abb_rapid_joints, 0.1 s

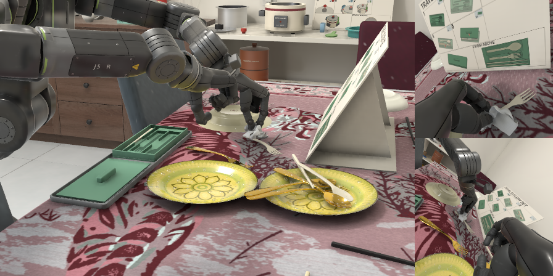R joints 74 80 -78 114 114 -31 -38, 461 -254 888, 21 27 -94, 58 74 34, 9, tips 18 30 106, 18 64 108, 7 44 74, -10 41 66, -22 39 60. L joints 80 12 -91 88 37 -87 106, 553 -9 791, 5 -11 -99, -91 -41 0, 0, tips 16 -39 125, 25 -51 126, 6 -49 126, -10 -43 56, -22 -42 51. Torso joints 227. Base. Camera 479 -1302 1197, -3 95 -32, 100 3 -1
T_ROB_R: MoveAbsJ [73.6,80.3,-77.8,114.2,113.6,-30.6,-37.6], vmax, fine, tool0;
T_ROB_R: g_MoveTo 8.5;
T_ROB_R: Set_thumb [17.8,30.2,106.3];
T_ROB_R: Set_index [17.9,63.8,108.2];
T_ROB_R: Set_middle [6.7,43.7,73.9];
T_ROB_R: Set_ring [-10.2,40.5,66.3];
T_ROB_R: Set_little [-21.6,39.1,59.6];
T_ROB_L: MoveAbsJ [80.3,12.4,-91.0,88.3,37.0,-87.2,106.0], vmax, fine, tool0;
T_ROB_L: g_MoveTo 0.0;
T_ROB_L: Set_thumb [16.2,-39.3,125.2];
T_ROB_L: Set_index [24.5,-51.2,125.9];
T_ROB_L: Set_middle [6.3,-48.9,126.3];
T_ROB_L: Set_ring [-10.1,-42.6,56.2];
T_ROB_L: Set_little [-21.9,-41.7,51.0];
Set_torso [226.6];
Set_base [0.0,0.0,0.0];

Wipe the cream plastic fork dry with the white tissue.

T_ROB_R: MoveAbsJ [73.6,80.3,-77.7,114.1,113.8,-30.6,-37.8], vmax, fine, tool0;
T_ROB_R: g_MoveTo 8.2;
T_ROB_R: Set_thumb [18.1,30.1,105.5];
T_ROB_R: Set_index [17.9,63.8,108.1];
T_ROB_R: Set_middle [6.7,43.7,73.4];
T_ROB_R: Set_ring [-10.3,40.5,66.5];
T_ROB_R: Set_little [-21.4,39.2,59.6];
T_ROB_L: MoveAbsJ [78.8,12.2,-91.6,87.5,35.5,-86.0,106.4], vmax, fine, tool0;
T_ROB_L: Set_thumb [15.4,-50.5,121.4];
T_ROB_L: Set_index [22.1,-43.9,123.0];
T_ROB_L: Set_middle [6.1,-42.2,122.8];
T_ROB_L: Set_ring [-10.1,-42.7,55.8];
T_ROB_L: Set_little [-21.3,-41.0,51.2];
Set_base [0.0,-0.1,0.0];
